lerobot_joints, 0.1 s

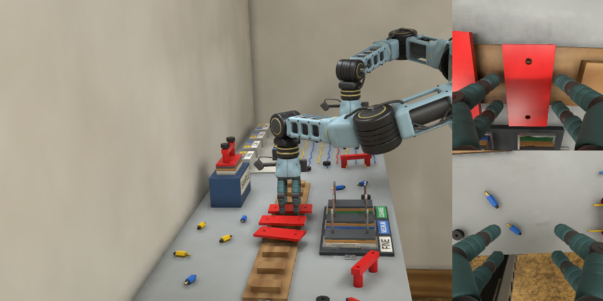R joints 108 65 -112 127 -88 81 -27, 384 -227 132, 0 0 -100, -4 -100 0, 61, tips 19 -38 131, 19 39 131, -19 38 131, -19 -39 131. L joints 71 20 -80 69 -108 87 -41, 549 94 38, 0 0 -100, 2 -100 0, 61, tips 19 38 131, 19 -39 131, -19 -39 131, -19 39 131. Torso joints 740. Base. Camera 386 1715 596, 19 -95 -24, -98 -18 -6
{"right_j1.pos": 108.2, "right_j2.pos": 64.7, "right_j3.pos": -112.4, "right_j4.pos": 126.9, "right_j5.pos": -87.7, "right_j6.pos": 80.6, "right_j7.pos": -27.1, "right_grip.pos": 54, "right_thumb_x.pos": 18.6, "right_thumb_y.pos": -38.3, "right_thumb_z.pos": 130.6, "right_index_x.pos": 18.6, "right_index_y.pos": 38.6, "right_index_z.pos": 131.1, "right_middle_x.pos": -18.6, "right_middle_y.pos": 38.3, "right_middle_z.pos": 130.9, "right_ring_x.pos": -18.6, "right_ring_y.pos": -38.6, "right_ring_z.pos": 131.0, "left_j1.pos": 71.0, "left_j2.pos": 19.8, "left_j3.pos": -80.0, "left_j4.pos": 69.1, "left_j5.pos": -107.8, "left_j6.pos": 86.7, "left_j7.pos": -40.7, "left_grip.pos": 54, "left_thumb_x.pos": 18.6, "left_thumb_y.pos": 38.2, "left_thumb_z.pos": 130.5, "left_index_x.pos": 18.6, "left_index_y.pos": -38.6, "left_index_z.pos": 130.9, "left_middle_x.pos": -18.6, "left_middle_y.pos": -38.7, "left_middle_z.pos": 130.9, "left_ring_x.pos": -18.6, "left_ring_y.pos": 38.7, "left_ring_z.pos": 130.7, "t1.pos": 740.0, "forward.pos": 0.0, "left.pos": 0.0, "turn_left.pos": 0.0}

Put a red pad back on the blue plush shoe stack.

{"right_j1.pos": 108.2, "right_j2.pos": 64.8, "right_j3.pos": -112.4, "right_j4.pos": 126.9, "right_j5.pos": -87.7, "right_j6.pos": 80.6, "right_j7.pos": -27.1, "right_grip.pos": 54, "right_thumb_x.pos": 18.5, "right_thumb_y.pos": -38.6, "right_thumb_z.pos": 130.6, "right_index_x.pos": 18.6, "right_index_y.pos": 38.1, "right_index_z.pos": 131.0, "right_middle_x.pos": -18.6, "right_middle_y.pos": 37.7, "right_middle_z.pos": 130.8, "right_ring_x.pos": -18.6, "right_ring_y.pos": -38.9, "right_ring_z.pos": 131.0, "left_j1.pos": 70.4, "left_j2.pos": 19.7, "left_j3.pos": -80.3, "left_j4.pos": 68.6, "left_j5.pos": -108.2, "left_j6.pos": 85.8, "left_j7.pos": -40.9, "left_grip.pos": 54, "left_thumb_x.pos": 18.6, "left_thumb_y.pos": 37.6, "left_thumb_z.pos": 130.6, "left_index_x.pos": 18.6, "left_index_y.pos": -38.6, "left_index_z.pos": 130.9, "left_middle_x.pos": -18.6, "left_middle_y.pos": -38.6, "left_middle_z.pos": 130.9, "left_ring_x.pos": -18.6, "left_ring_y.pos": 39.1, "left_ring_z.pos": 130.7, "t1.pos": 740.1, "forward.pos": 0.0, "left.pos": 0.1, "turn_left.pos": 0.0}
